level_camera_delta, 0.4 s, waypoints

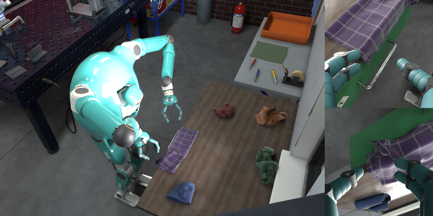R -112 1246 916, 45 87 -21, 73 -22 64, 47, tips 0 -33 146, 12 31 146, -12 32 147. L 12 1257 1184, 15 66 -73, -99 14 -8, 56, tips 0 37 146, 12 -36 147, -12 -36 147. Base. Camera 2078, -3 70 71, 100 4 0

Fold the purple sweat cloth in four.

R501513503487486495501t500500500i500500500m500500500 L507516492501526458501t500500500i500500500m500500500
